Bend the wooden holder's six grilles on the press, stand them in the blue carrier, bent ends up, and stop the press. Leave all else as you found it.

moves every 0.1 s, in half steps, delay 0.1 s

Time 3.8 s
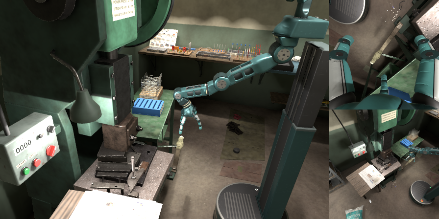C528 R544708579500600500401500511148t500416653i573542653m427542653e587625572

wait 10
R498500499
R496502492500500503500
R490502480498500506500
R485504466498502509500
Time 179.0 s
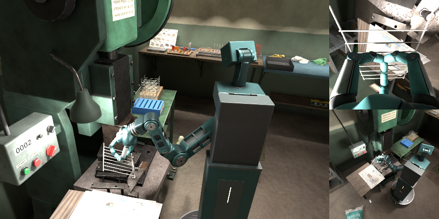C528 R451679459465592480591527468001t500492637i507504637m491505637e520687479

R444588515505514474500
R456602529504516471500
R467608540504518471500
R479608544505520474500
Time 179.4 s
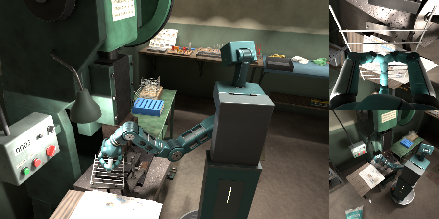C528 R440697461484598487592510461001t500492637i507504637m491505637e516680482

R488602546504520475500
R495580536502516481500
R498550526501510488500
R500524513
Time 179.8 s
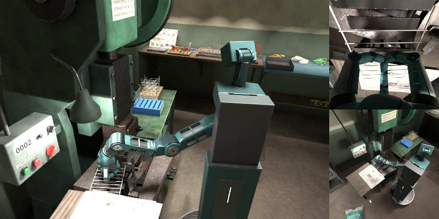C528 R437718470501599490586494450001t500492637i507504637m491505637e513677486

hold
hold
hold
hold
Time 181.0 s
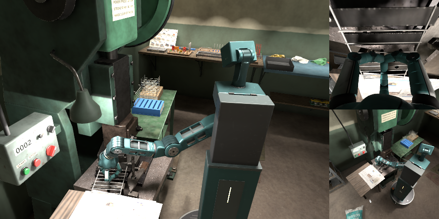C528 R437725475501600494585496447001t500492637i507504637m491505637e513680488

R498504516510500503500
R498502513i494497495m507496496
R499504512t500505496i493496494m508496495
hold
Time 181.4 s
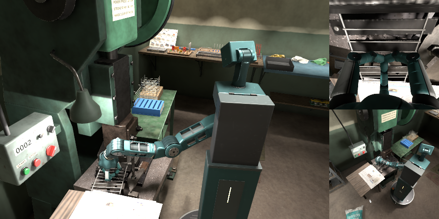C528 R436725479500600502585501447001t500492637i507504637m491505637e514680487

R501504506t500506496i492495494m509495494
Rt500506495i491495492m510494493
R502504504501500498500
hold
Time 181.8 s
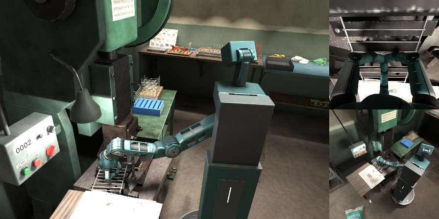C528 R436725479500600501585501447001t500492637i507504637m491505637e514680488

R500504503
hold
hold
hold
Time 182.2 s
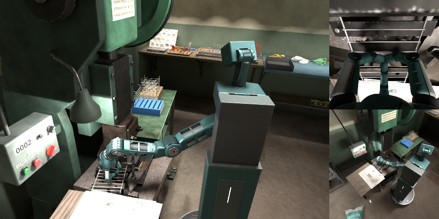C528 R436725479500600501585501448001t500492637i507504637m491505637e514680488

hold
Rt500507495
Rt500505496i493496494m508495494
Rt500499498i499500497m502499497
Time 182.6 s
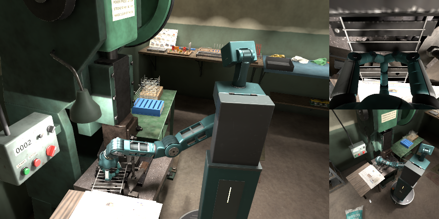C528 R436725479500600501585501448001t500492637i507504637m491505637e514680488

Rt500493500i505503499m497502500
Rt500492500i507504499m495503500
Rt500492500i507504500m494503501
R500502500t500497500i504502501m495503501
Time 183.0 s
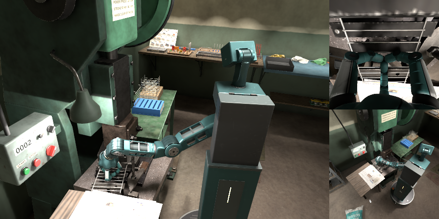C528 R436726480500600502585501447008t500487636i510506636m489506636e514680488

hold
Rm497502502
hold
hold
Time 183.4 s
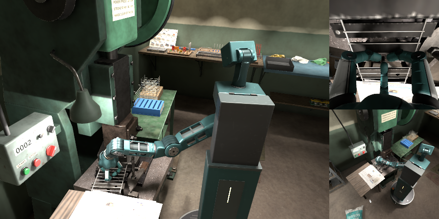C528 R436726480500600502585501447015t500484636i514508636m486508635e513680488

R501498498
R501494498
R500484497
R500476497m501500500
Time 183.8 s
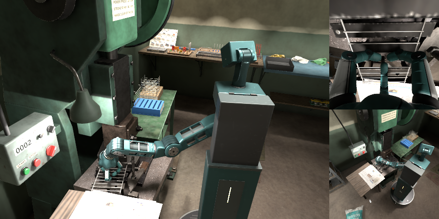C528 R436725480500600502585501447017t500484636i514508637m485509637e513680488

R501474496
R500480493m502499499
R500488493
R500496497
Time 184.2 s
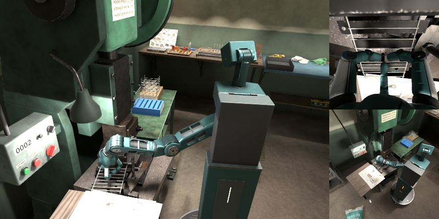C528 R436720479500600502585501447016t500484636i514508637m485509637e513678487

hold
hold
hold
hold
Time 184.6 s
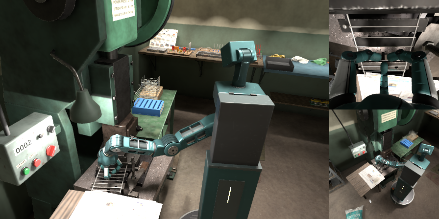C528 R436720478500600502585501447016t500484636i514508637m486508636e513677487

hold
hold
hold
hold
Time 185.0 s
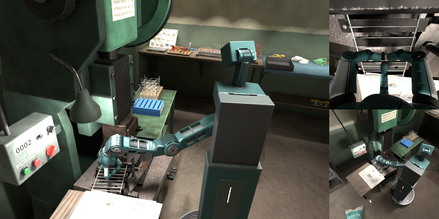C528 R436720478500600502585501447016t500484636i514508637m486508636e513677487

hold
hold
R500486490499500504500t500496500i503502500m496502500
R502468481499498512500t500490500i508505500m492505500
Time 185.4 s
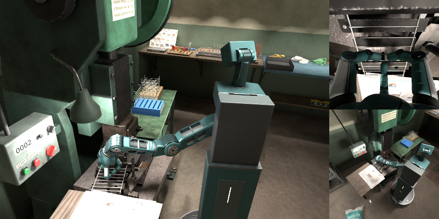C528 R436720478500600502585501447016t500484636i514508637m486508636e513677487

R505442466496498522500t500486501i512507500m487507501
R510422457494498528500t500485505i515509506m485509507
R520410457493498532500t500485511i515508512m486508512
R529406464493496532500t500483514i513507512m488507512
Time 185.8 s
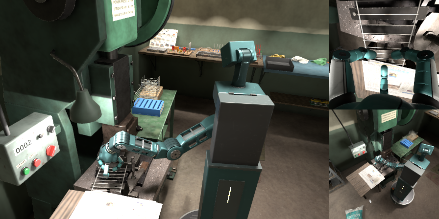C528 R436711473488599500585510448038t500472637i523513637m477514637e516682484

R538406479492496531500t500482510i514508509m485508509
R549410491491498528500t500484505i515508505m485509505
R560416513494500525500t500490501
R570424530496502522500
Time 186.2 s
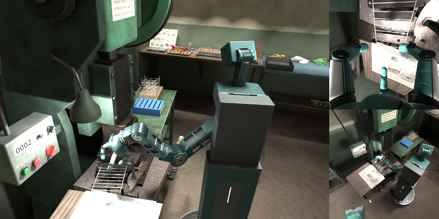C528 R444688466462592493581529449086t500447653i544525652m456526652e521688480

R577436547497506518500
R585448561499510514500t500499500
R588464576502516511500
R589474589506522509500
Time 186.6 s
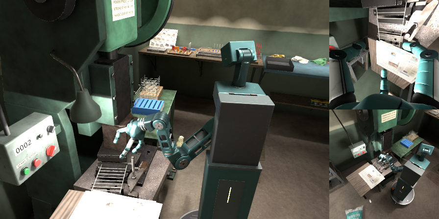C528 R460673476448585493573540445098t500443653i550529653m450529653e525693480

R582484604508532506500
R574492615508540503500
R563502622507544500500
R557510627508548496500
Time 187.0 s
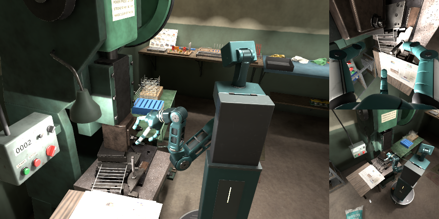C528 R478669497442581508557547432099t500442653i550529653m450529653e526696483

R551524628507548490500
R547538627507548488500
R545552623504546485500
R543562620502542484500
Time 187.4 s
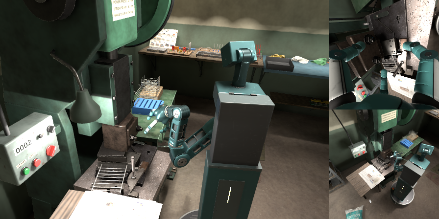C528 R491674525452583529533548418099t500442653i550529653m450529653e526701494

R543570617499538484500
R541576613496536485500
R539578612494534488500
R539580609493532490500
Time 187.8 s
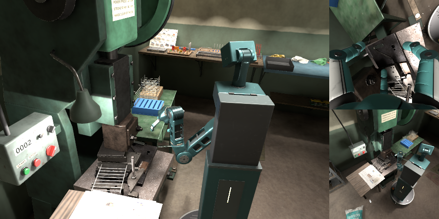C528 R501689551473588539513544411099t500442653i550529653m450529653e534710512

R540582607494530491500
R541584606493530492500
R542586604494530495500
R546588602494530498500
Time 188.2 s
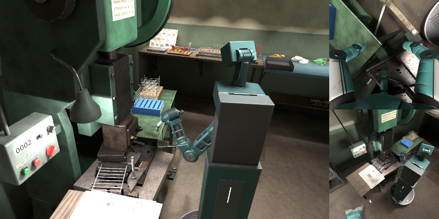C528 R510707574489592538494538408099t500442653i550529653m450529653e548718524

R549588599493528500500
R553590597493526502500
R555592593495526504500
R556592592495526506500
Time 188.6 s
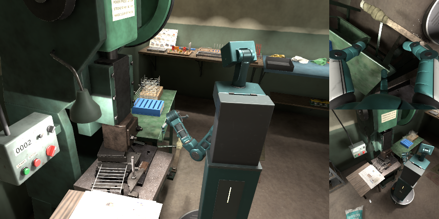C528 R521727596497594534475532409099t500442653i550529653m450529653e559722531

R559594589497524510500
R559596584499522512500
R559598581499522514500
R554598578500522517500
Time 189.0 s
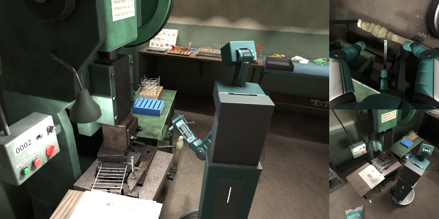C528 R535748615497595530456526414099t500442653i550529653m450529653e567723535

R546596572500520523500
R535588564502518524500
R523566547503514520500
R511542528502508514500
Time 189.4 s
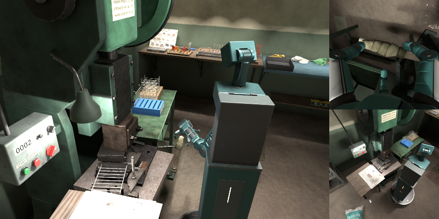C528 R545769630487594530440517422099t500442653i550529653m450529653e572722540

R503518512502504507500
R499504504
hold
hold
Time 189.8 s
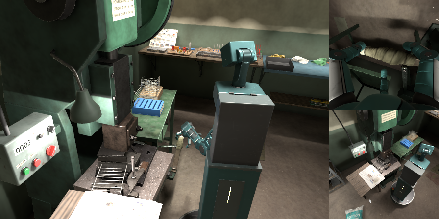C528 R547775634483593532436514425099t500442653i550529653m450529653e573722542

hold
hold
R497498500
hold
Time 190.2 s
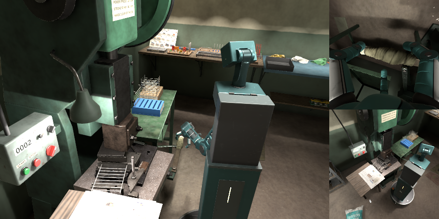C528 R547775634483593532436514425099t500442653i550529653m450529653e573722542

R499500502
hold
hold
hold
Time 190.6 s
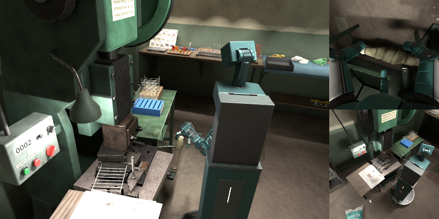C528 R546775634483593532436514425099t500442653i550529653m450529653e573722542

hold
hold
hold
hold
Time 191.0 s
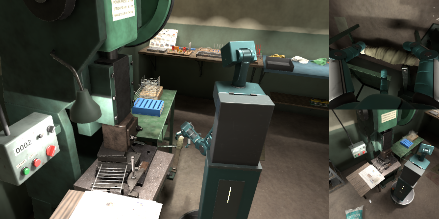C528 R547775634483593532436514425099t500442653i550529653m450529653e573722542

hold
hold
hold
hold
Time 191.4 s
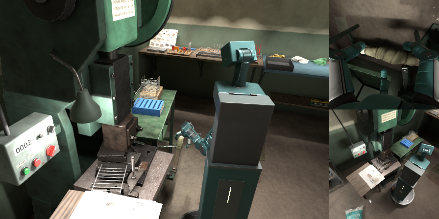C528 R546775634483593532436514425099t500442653i550529653m450529653e573722542

hold
hold
R496516505
R494534511
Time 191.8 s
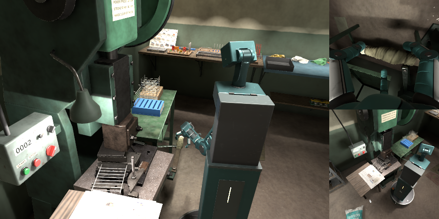C528 R547775634483593532436514425099t500442653i550529653m450529653e573722542

R493552520
R497562520
R520548510
R547526497
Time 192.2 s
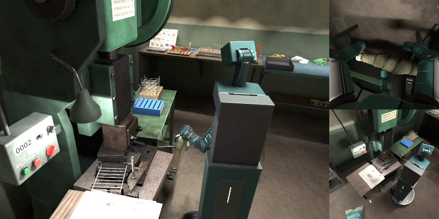C528 R545785638483593532436514425099t500442653i550529653m450529653e571719547

R568510489
R585506483m510494501
R590502480m518489502
R588500479m524486502
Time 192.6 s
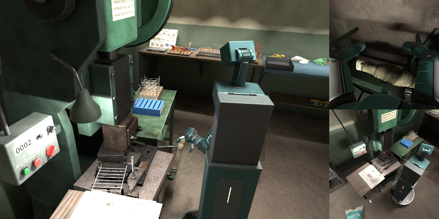C528 R556789637482593532436514425112t500442653i550529653m433539650e576721544

R566500482m529483502
R536500489m533481502
R491500498m537479501
R451500506m540477500
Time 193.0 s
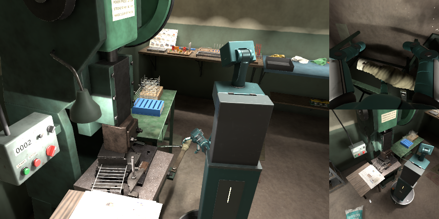C528 R566789635483593533436515425113t500442653i550529653m431540649e580723540

R424500511m540477498
R420496507m537478497
R446472495m533481495
R479446482
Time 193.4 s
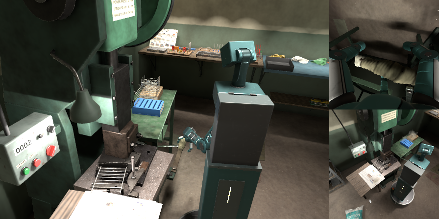C528 R550788638483593533436515425098t500442653i550529653m451528652e573719547

R502434477m522487495
R512444474499498502500m516491496
R510472483m509495498
Rm486508504
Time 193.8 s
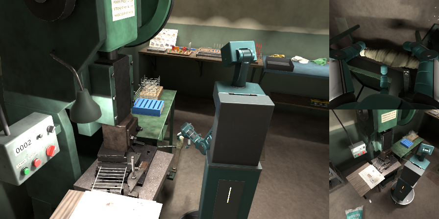C528 R547776634483593532435514425081t500442653i550529653m473516648e573722542

Rm478513505
Rm480512503
Rm488507500
hold
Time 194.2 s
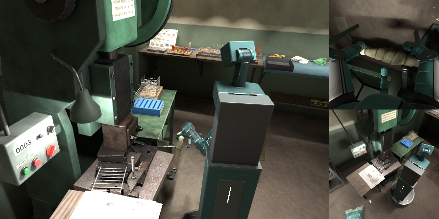C528 R547775634482593532436514425095t500442653i550529653m455526653e573722542

R502498501
R504500501
hold
hold
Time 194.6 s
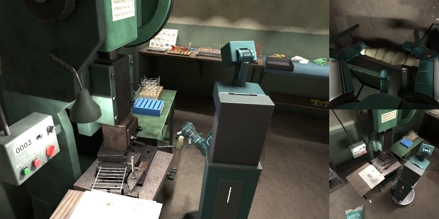C528 R548775634482593532436514424099t500442653i550529653m450529652e574722542

hold
hold
hold
hold
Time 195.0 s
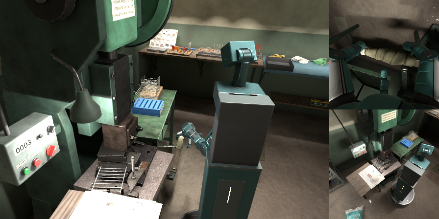C528 R548775634482593532436514424099t500442653i550529653m450529652e574722542

hold
hold
hold
hold
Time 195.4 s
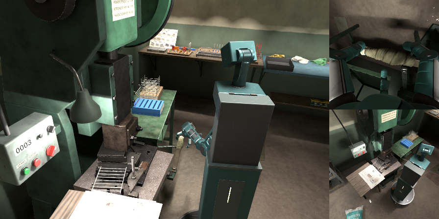C528 R548775634482593532436514424099t500442653i550529653m450529652e574722542

hold
R490482490501498496500t500502500i498499500m502499500
R475460476502494491500t500508500i493496500m507496500
R457436458502486487500t500512500i490494500m511494500
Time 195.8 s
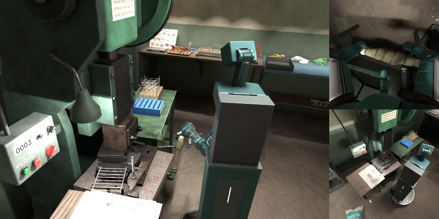C528 R547774633483593532437515424098t500442653i550529653m450529652e573722541

R444416441503482482500t500510500i490494498m511494498
R437406428503480482500t500511494i490494493m510494493
R433406420502478484500t500512488i490494488m510494488
R433408415504476485500t500511486i489494487m511494487
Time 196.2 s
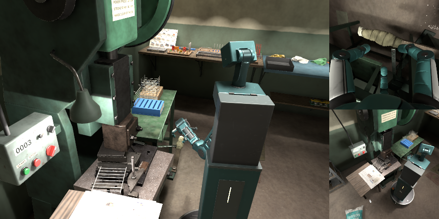C528 R536757621490594533448524418070t500456651i537521650m463521650e570723535

R434408411504476488500t500511490i490494491m510494491
R438410406504476491500t500508495i491495496m509495496
R439412405505474494500i492495498m508495498
R441414401505472496500t500503499i490494499m510494499
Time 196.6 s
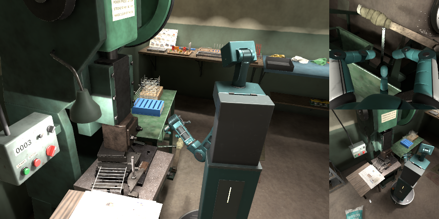C528 R522737602493593535466531411040t500471637i524514637m476514637e563723530

R444414398506472499500t500503500i495497500m504497500
R448414396506472499500t500505500i496497500m504498500
R452416394506470502500t500505500i497498500m503498500
R456418392505468504500t500505500
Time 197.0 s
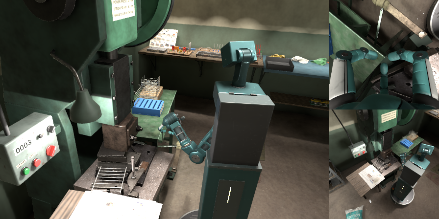C528 R510718580487592538485536408025t500476637i516509637m484509636e555721524

R459418392505468506500t500505500
R461418388504468508500t500505500
R463422385504466508500t500501499i498499499m502499499
R465424384504464511500t500502498i495497497m504497497
